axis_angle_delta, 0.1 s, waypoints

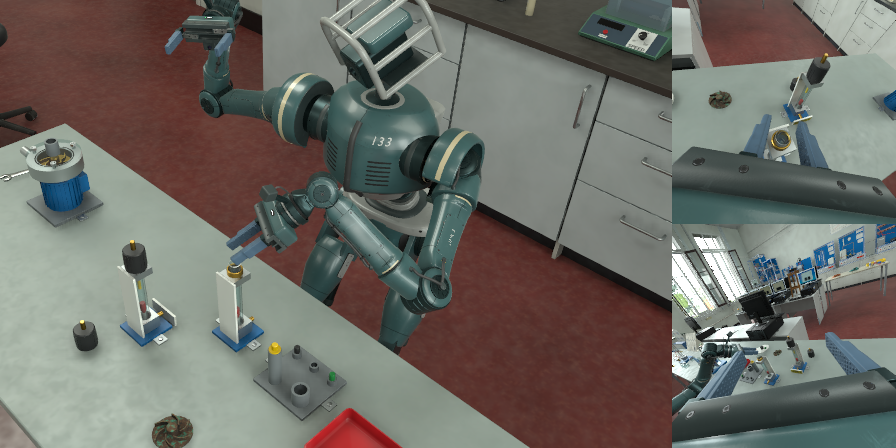R 252 -373 449, 92 37 -8, 36 -93 -11, 110. L 539 -4 238, 64 -51 -57, -61 -79 1, 36. Base. Camera 1324 735 1151, -66 -43 -62, -58 82 5

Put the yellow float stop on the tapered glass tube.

right position: 0.0 0.0 0.0
left position: 2.8 8.0 -1.0; rotation: 0.04 -0.96 0.27 0.4
base: 0.0 0.0 0.0
